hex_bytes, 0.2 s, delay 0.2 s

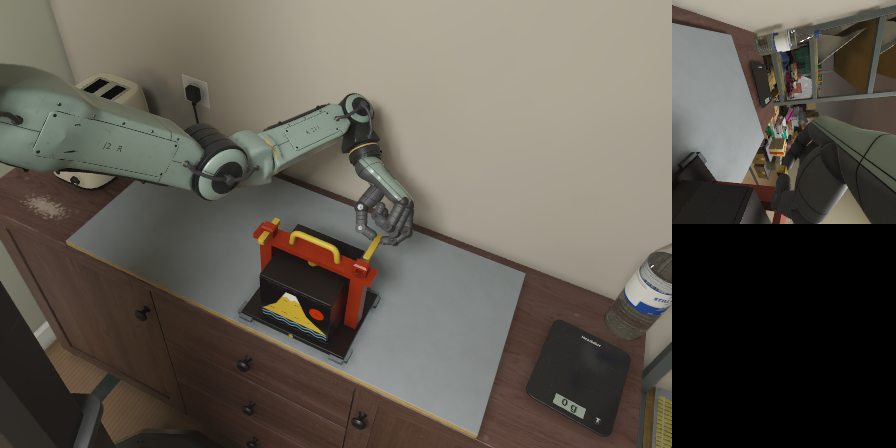R 137 791 703, -24 70 -67, 89 -11 -44, 1, tips 22 41 128, 24 68 131, 8 54 78, -14 51 70. Base. Camera 1798, 5 72 69, 100 -7 0

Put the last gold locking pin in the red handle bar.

7AC80285D7E97E27F0FFF800800800800800800800800800800800800800800800
